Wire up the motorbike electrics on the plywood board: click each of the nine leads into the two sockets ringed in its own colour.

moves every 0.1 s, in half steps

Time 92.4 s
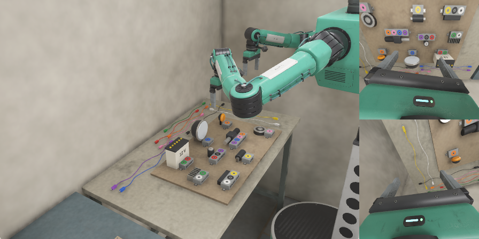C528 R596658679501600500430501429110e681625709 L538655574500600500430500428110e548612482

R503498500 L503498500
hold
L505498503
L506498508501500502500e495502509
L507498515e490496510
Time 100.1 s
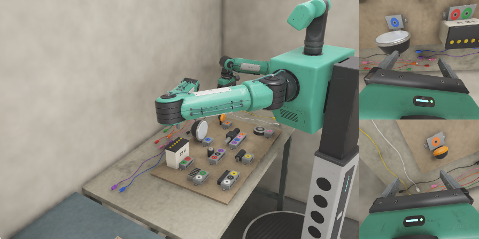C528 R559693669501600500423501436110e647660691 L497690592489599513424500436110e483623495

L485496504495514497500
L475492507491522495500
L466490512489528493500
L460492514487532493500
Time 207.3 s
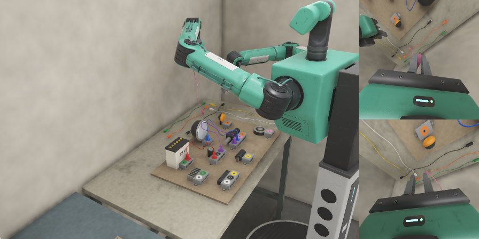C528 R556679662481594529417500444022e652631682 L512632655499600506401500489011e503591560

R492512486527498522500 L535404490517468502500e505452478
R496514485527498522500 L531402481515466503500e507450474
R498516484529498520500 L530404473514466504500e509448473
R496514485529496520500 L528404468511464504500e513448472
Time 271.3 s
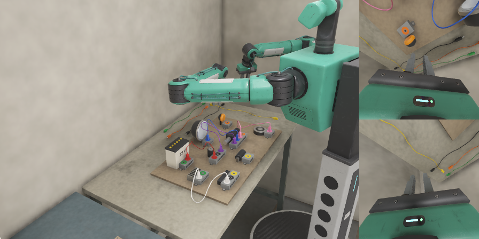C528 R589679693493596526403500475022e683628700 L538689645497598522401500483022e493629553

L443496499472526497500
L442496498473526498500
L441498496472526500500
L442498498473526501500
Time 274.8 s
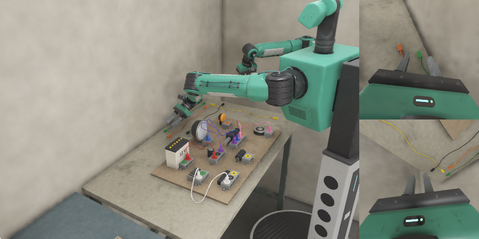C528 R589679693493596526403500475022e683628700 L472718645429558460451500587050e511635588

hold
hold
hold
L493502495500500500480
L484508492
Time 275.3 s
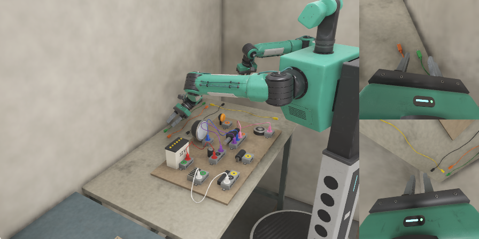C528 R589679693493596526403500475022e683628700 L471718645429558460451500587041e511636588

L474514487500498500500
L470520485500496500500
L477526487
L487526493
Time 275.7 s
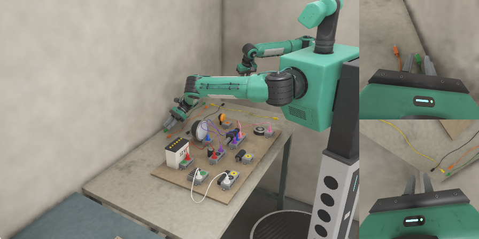C528 R589679693493596526403500475022e683628700 L466723643429558459450500586030e511640587

L493520495
L499514498
hold
hold
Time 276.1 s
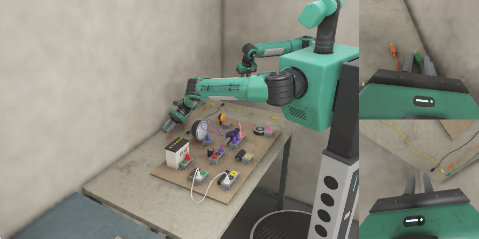C528 R589679693493596526403500475022e683628700 L465726643429557459450500586030e512642588

hold
hold
L500498497500500500470
hold
hold
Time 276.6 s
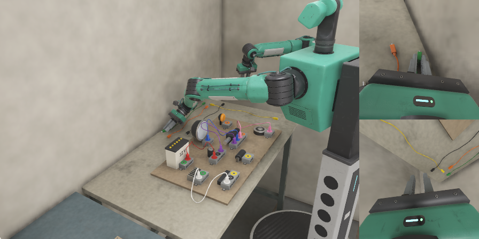C528 R589679693493596526403500475022e683628700 L465726643429557459450500586011e512642588

hold
hold
hold
L510478503
L517454509502498499500
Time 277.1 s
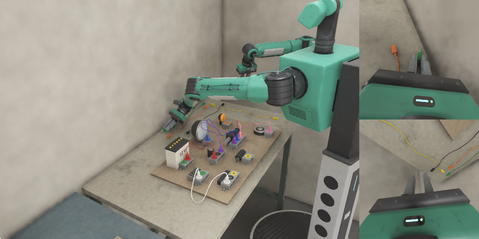C528 R589679693493596526403500475022e683628700 L465725643429557459450500586011e512641588

L532434521507496492500e495460507
L544426529509494485500e497454510
L554422539512490480500e503452513
L561424544515488478500e504464512
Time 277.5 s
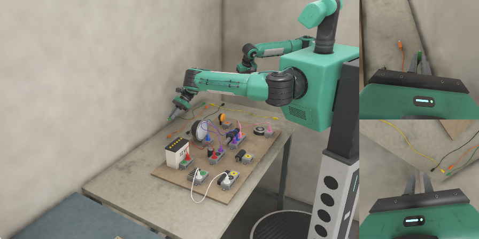C528 R589679693493596526403500475022e683628700 L476708651439568460445500583011e510631588

L566428547517488476500e507468512
L566430547518488475500
L568432550520488474500
L570434552522486473500
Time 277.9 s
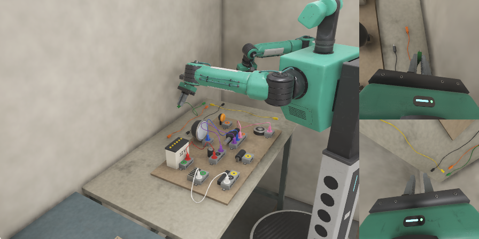C528 R589679693493596526403500475022e683628700 L490693661457584466438500578011e511624589

L571436553523486474500
L568436553523486474500e515480516
L568436553524488476500e515480519
L570434552524488476500e515482519
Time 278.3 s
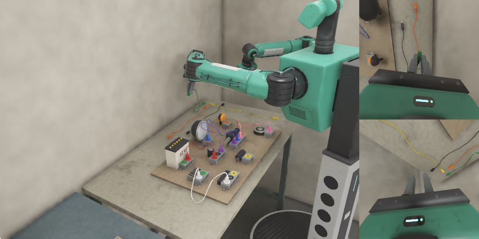C528 R589679693493596526403500475022e683628700 L505680673477595478430500572011e513619592

L570432552525486477500e514484514
L568434550525486477500e514484514
L566434550525484477500
L560432547527482479500
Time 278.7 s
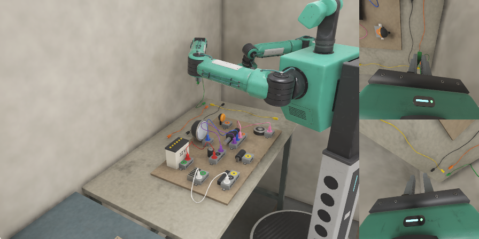C528 R589679693493596526403500475022e683628700 L520666684496600494422500563011e515615594

L554426542525478483500
L549424535523476484500
L541426529521472488500
L533426522518470491500e507470502
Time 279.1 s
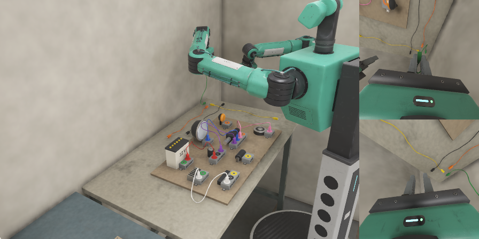C528 R589679693493596526403500475022e683628700 L529652691505599509413500549011e516611594

R492496499502494499500 L522426515515468493500
R481492502503488500500 L515428509513466494500
R468488505504482502500 L507430502510464497500
R459488507508478504500 L502434499507464499500
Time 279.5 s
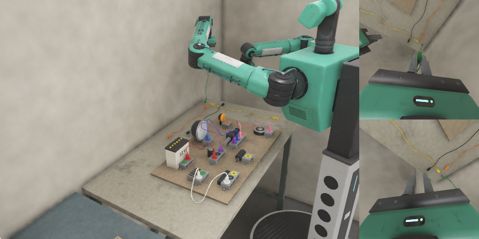C528 R584677694490596527406500466022e680628700 L532635694505598521403500523011e516604593

R454492506511474504500 L496434495504464499500
R449494507513474507500 L494436492503464500500
R446498510517476509500 L491438489503464500500e512462498
R448504508520480512500 L490440488503464500500e513458500
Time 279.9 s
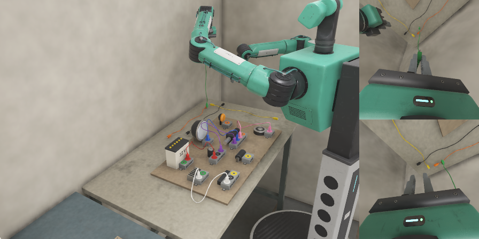C528 R573677697480592535414501449022e675627700 L530622693499597523400500496011e518596592

R448510508521484514500 L488438489503462500500
R451514509521486517500 L491438489501464502500
R455518508522488518500 L491440489501464502500
R458520508523492520500 L490438490501462502500
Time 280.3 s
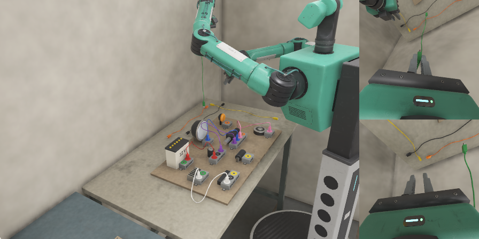C528 R564680699468583545419500441022e671630699 L528610691493597524404500472011e521588591

R461522506525494518500 L490438488501464502500
R463522504522496518500 L490438488503464500500
R470520504518498516500 L491446489503468500500
R477514503516498513500 L493452491500472500500
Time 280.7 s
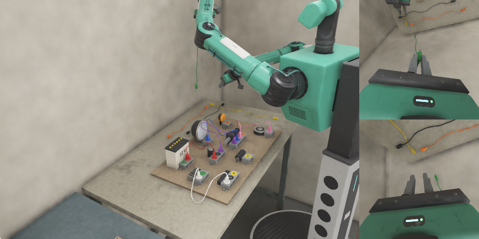C528 R555686701456569557421500439022e667635697 L525597689486597522416500446011e525581592

R484512502513498510500 L497466493500480500500
R490506500508500507500 L498476494501486502500
R496502498504500505500 L499488496
R499500498501500502500
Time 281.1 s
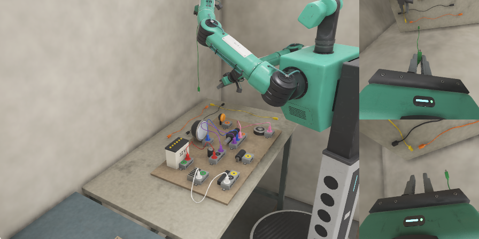C528 R553687702453564560421500438022e666637697 L525593689484597521421500439011e528578593

R502498499 L502498496500500500500
hold
hold
hold
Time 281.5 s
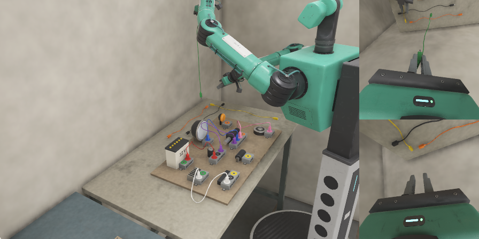C528 R553687702453564560421500438022e666637697 L525593689484597520421500438011e528578593

R502498499 L502500496
R503498500
hold
hold
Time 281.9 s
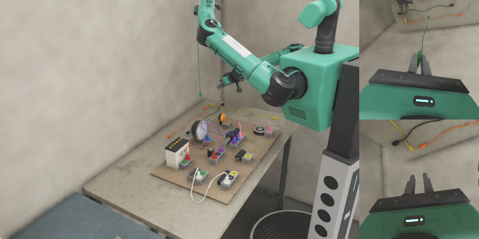C528 R553687702453564560421500439022e666637697 L525593689484597520421500438011e528578593

hold
hold
hold
hold
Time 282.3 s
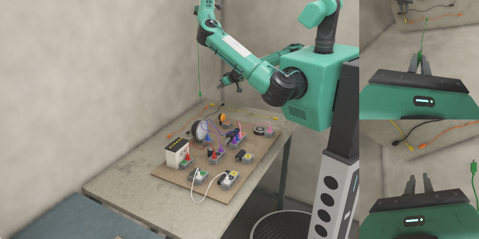C528 R553687702453564560421500438022e666637697 L525593689484597520421500438011e528578593

hold
hold
hold
hold
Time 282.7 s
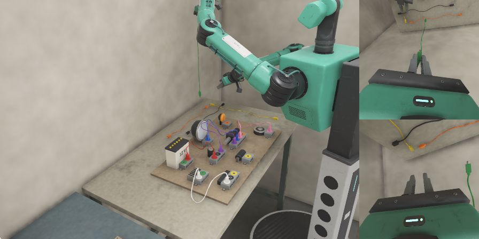C528 R553687702453564560421500438022e666637697 L525593689484597520421500438011e528578593

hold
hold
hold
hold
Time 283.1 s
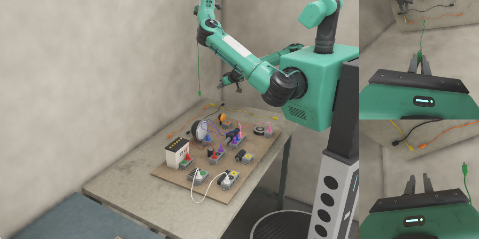C528 R553687702453564560421500438022e666637697 L525593689484597520421500439011e528578593

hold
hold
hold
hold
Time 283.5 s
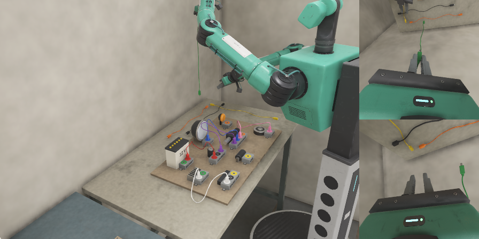C528 R553687702453564560421500438022e666637697 L525593689484597520421500439011e528578593

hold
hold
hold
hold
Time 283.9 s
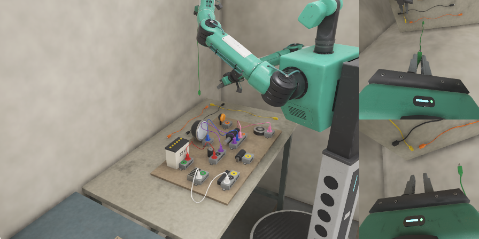C528 R553687702453564560421500438022e666637697 L525593689484597520421500439011e528578593

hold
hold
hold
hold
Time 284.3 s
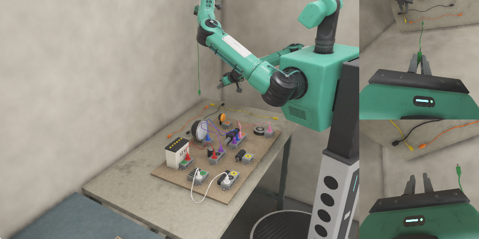C528 R553687702453564560421500438022e666637697 L525593689484597520421500439011e528578593

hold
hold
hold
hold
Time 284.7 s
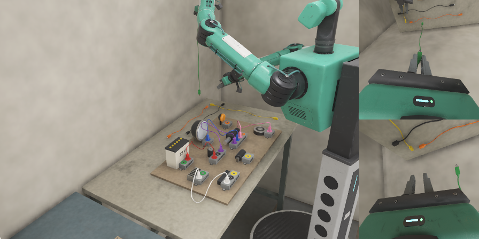C528 R553687702453564560421500438022e666637697 L525593689484597520421500439011e528578593

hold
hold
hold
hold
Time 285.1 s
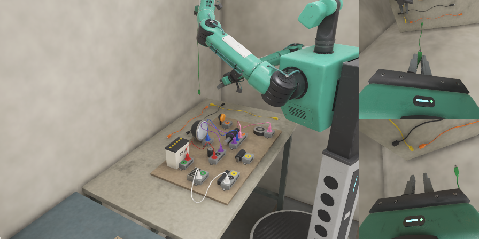C528 R553687702453564560421500438022e666637697 L525593689484597520421500439011e528578593

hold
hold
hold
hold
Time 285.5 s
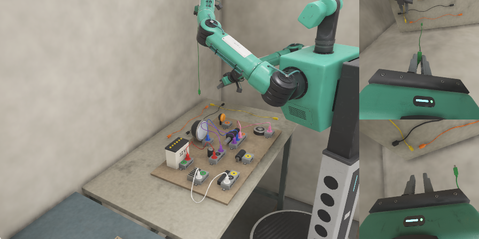C528 R553687702453564560421500438022e666637697 L525593689484597520421500439011e528578593

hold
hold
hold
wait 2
R486500488498494497520
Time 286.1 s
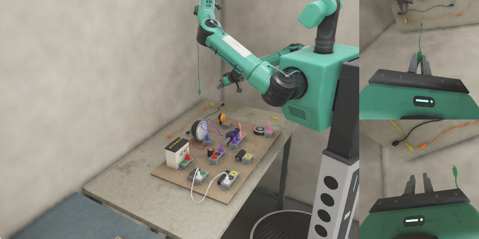C528 R553687702453564560421500438022e666637697 L525593689484597520421500439011e528578593

R470502478493488495500
R454504468490484490500
R446506461488480489500
R437506456487476487500
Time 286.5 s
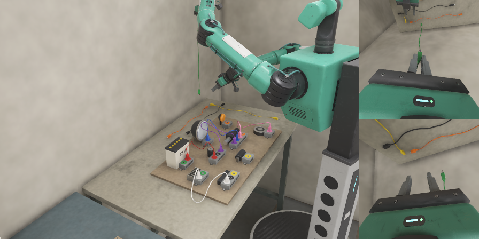C528 R544689696451571550429500430042e659636695 L525593689484597520421500438011e528578593

R434508456488476484500 L502498496
R430506467489478486500
R429504482491482489500
R439502500495488494500
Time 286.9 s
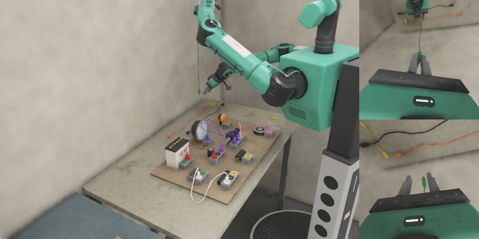C528 R529691690452580536441500420042e645634690 L525593689484597520421500438011e528578592

R452500513498494497500
R468498515
R482496512
R492496506
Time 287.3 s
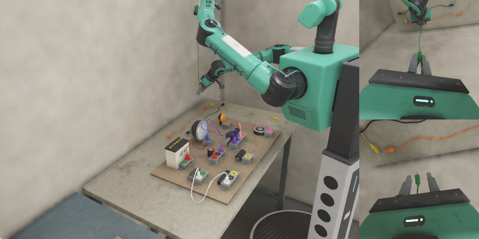C528 R521691693452581534443500418042e639634686 L525593689484597520421500439011e528578592

hold
R502498499
hold
hold
R499498506500484500494
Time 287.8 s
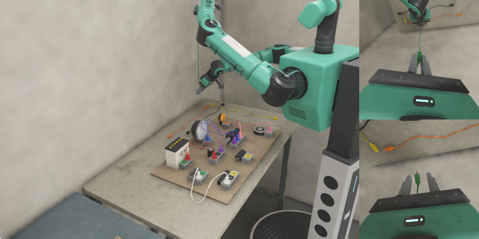C528 R520691694451581533444500417041e638634686 L525593689484597520421500438011e528578592

R497496512500472500482
R499496511500478500500
hold
hold
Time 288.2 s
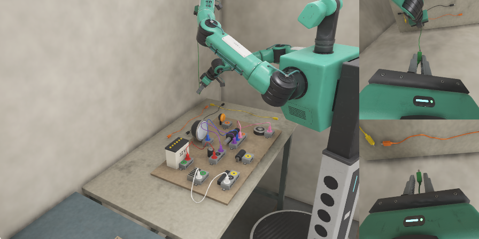C528 R519691696448581526455500411024e640634687 L525593689484597520421500438011e528578592

hold
R502496499500500500476
hold
hold
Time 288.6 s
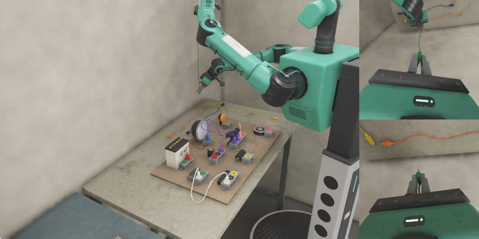C528 R519690696448581526455500411011e640634687 L525593689484597520421500439011e528578592

hold
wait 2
B500500502
B499502512
B496504525
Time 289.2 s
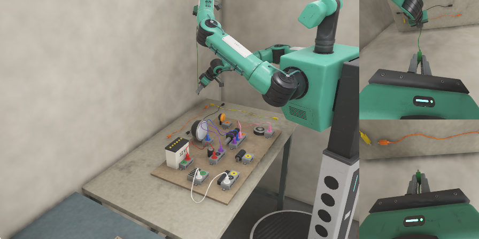C528 R516690693447581525457500410011e638634686 L522593686483597520423499437011e527578591

B493506539
B491508551
B490510560
R501498494 B489511567
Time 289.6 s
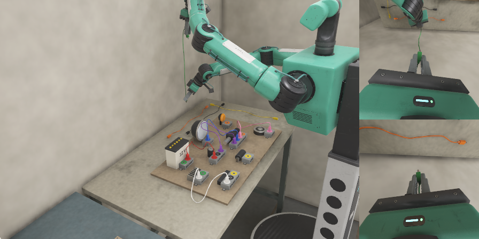C528 R494690664444581516472500404011e618634678 L501593658481597517434500425011e522578567

B488511572
B487511576
B487511575
B488511573
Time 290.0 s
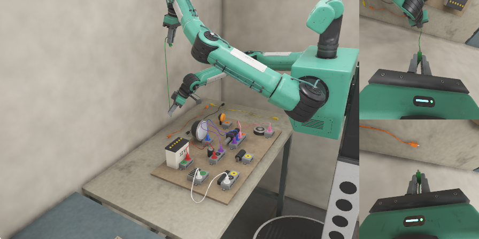C528 R472691619442581504494500400011e591634661 L480593615477597513452500412011e521578532

B489511567
B490510559
B492508549
B494506538
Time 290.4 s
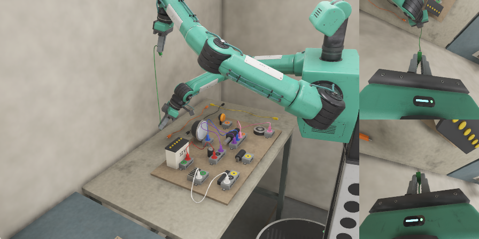C528 R463690583442581494511501401011e571634643 L471593579476597509467500406011e526578503

B496504525
B498501511
hold
hold
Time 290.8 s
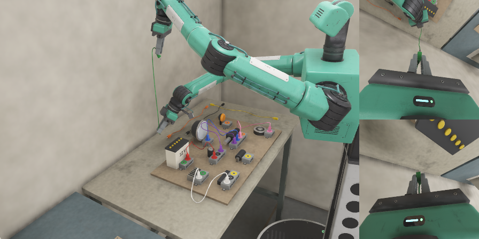C528 R462691577442581492514500401011e567634638 L471593574475597508470500405011e528578496

hold
hold
hold
hold
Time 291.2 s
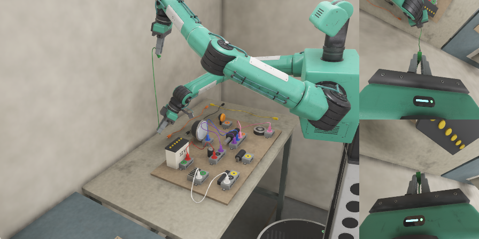C528 R462690576442581492514500401011e567634638 L470593574475597508470500405011e528578496

hold
hold
R518492488498506501500 L502516486501504502500
R539486472500514503500 L502534470501510504500
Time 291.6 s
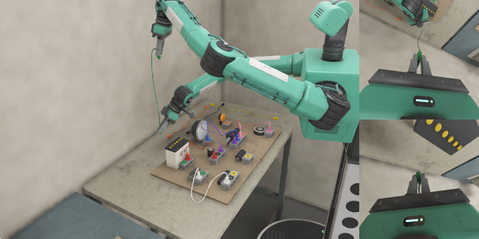C528 R464690575441581493511499401011e567634638 L470595572474596508468500405011e527579494

R556482455501520502500 L498552453502514506500
R566478445501524502500 L498564443503516507500
R572476440500528503500 L497572438505518506500
R577476439500530503500 L496576437503520507500e486552406
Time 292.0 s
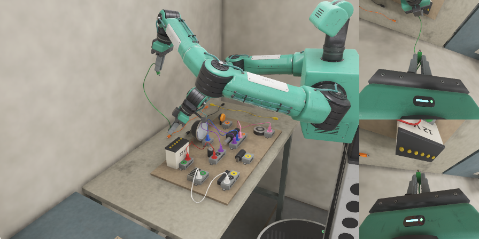C528 R476686565439580503495500400011e566631636 L469607562471595514458500409011e521588475

R578476440501532504500 L497576438503520507500e493550408
R578480440501532504500 L497576438505520506500e499554409
R570508444500530503500 L497576438505520506500
R557540452501526502500 L498574440503520507500
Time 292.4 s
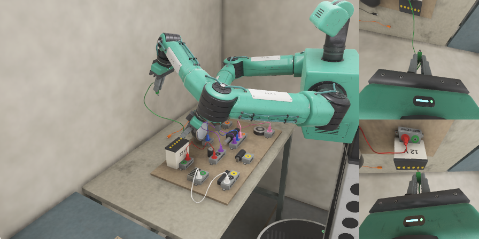C528 R493685550440578519470500405011e562631626 L467627547468592522443500418011e521599455

R527572473501516502500 L497566448505516506500
R502590493500508500500e502558473 L498554458504514505500
R489588506e506558485 L500538472502510503500
R488572507 L502524483502506503500
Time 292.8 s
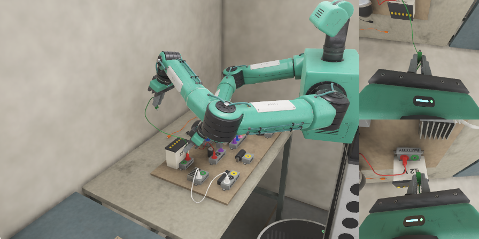C528 R493701548441577523464500407011e561641619 L466637539467590528436500423011e523608442

R492552506 L503510490501504502500
R497532502
R498514501
hold
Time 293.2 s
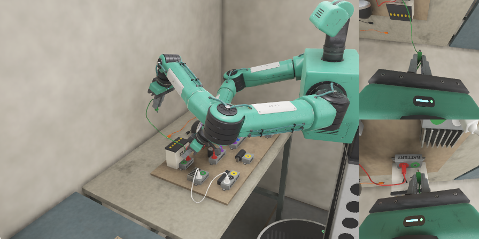C528 R491710548441577523464500407011e562645618 L466638537467590529435501424011e523610440

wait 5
R503498500
hold
hold
R505506509
R504514515
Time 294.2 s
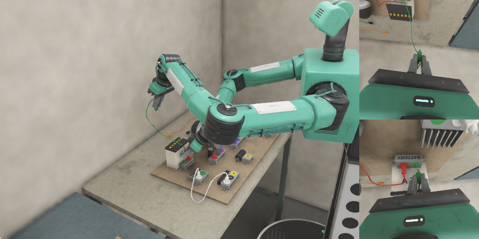C528 R491710549441577523464500407011e562646618 L466638537467590529435500424011e523610440

R503518513498500501500
R499516506
R491516505
R485516507
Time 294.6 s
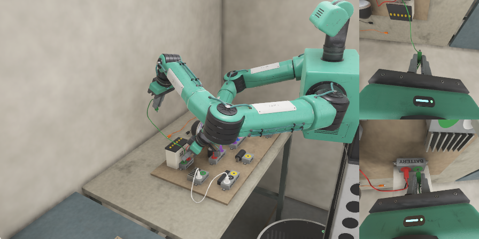C528 R491714551441577522464500407011e563648619 L466638537467590529435500424011e523610440

R492516506
R501516502
R501516502
hold
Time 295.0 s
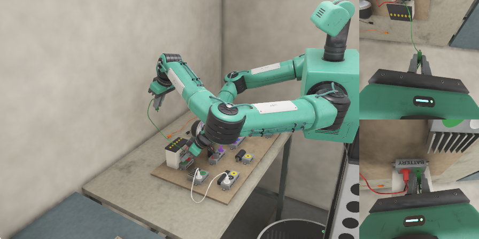C528 R490716551440576523464500407011e563648618 L466638537467590529435500424011e523610440

hold
hold
R503522500
R504532502
